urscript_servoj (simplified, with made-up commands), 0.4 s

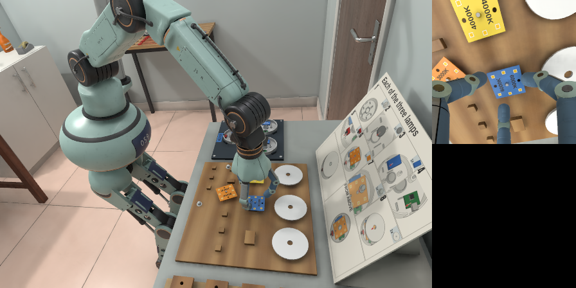R joints 28 47 77 5 50 13, 509 -288 45, -1 0 -100, 71 -70 -1, 52, tips 0 -34 147, 29 17 146, -29 17 146. Torso joints 264. Base. Camera 596 -784 617, -25 75 -61, 97 20 -14
servoj([0.4925, 0.8219, 1.3359, 0.0864, 0.8641, 0.2354])
rq_move(162)
set_thumb([0.000, -0.034, 0.147])
set_index([0.029, 0.017, 0.146])
set_middle([-0.029, 0.017, 0.146])
set_torso([0.264])
set_base([0.000, 0.000, 0.0000])

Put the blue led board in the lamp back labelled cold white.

servoj([0.4913, 0.8365, 1.3368, 0.0878, 0.8475, 0.2350])
set_middle([-0.030, 0.017, 0.146])
set_base([0.000, 0.000, 0.0001])
